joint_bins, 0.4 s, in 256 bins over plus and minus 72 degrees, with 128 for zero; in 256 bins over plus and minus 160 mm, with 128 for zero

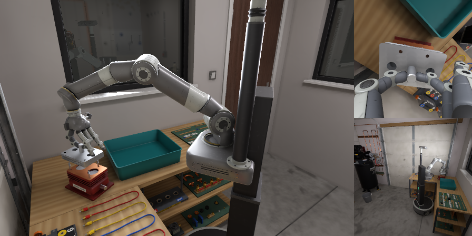R joints -30 49 -20 67 -7 81 164, 700 227 250, -3 0 -100, -100 -5 3, 16, tips 0 -24 158, 30 108 170, 0 15 162, -30 94 176. Torso joints 834. Base. Camera -109 867 753, 37 -86 -35, -92 -40 0

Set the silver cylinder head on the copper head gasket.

129 131 128 130 130 123 128 2 128 128 128 128 128 128 128 128 128 128 128 128 128 128 128 128
